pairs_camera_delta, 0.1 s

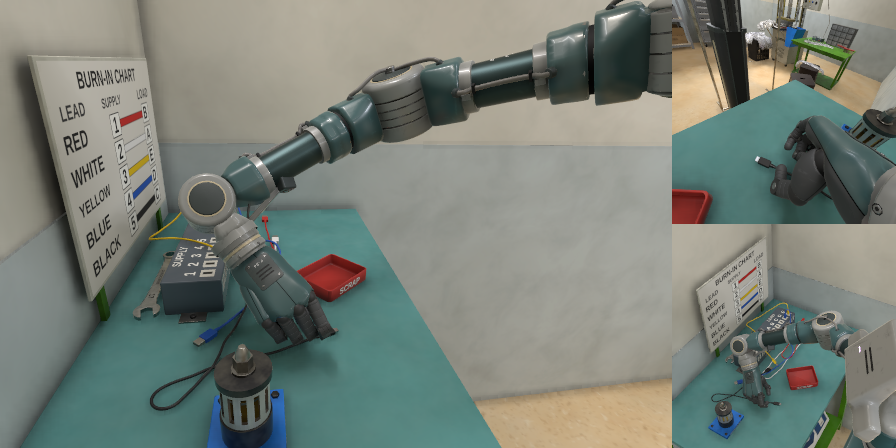R -31 145 542, 34 74 57, 56 33 -76, 13, tips 17 27 107, 17 67 108, 7 44 74, -10 40 66, -21 39 60. Base. Camera 1194, 4 -92 -39

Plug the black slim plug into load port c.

position x=+2 y=+2 z=+3 rotation rx=-0.1 ry=+0.5 rz=+0.1 grip=-1 thumb thumb_x=+0 thumb_y=+1 thumb_z=+0 index index_x=+0 index_y=-1 index_z=+0 middle middle_x=+0 middle_y=+0 middle_z=-1 little little_x=+0 little_y=+0 little_z=+0 | base forward=+0 left=+0 turn_left=+0.0
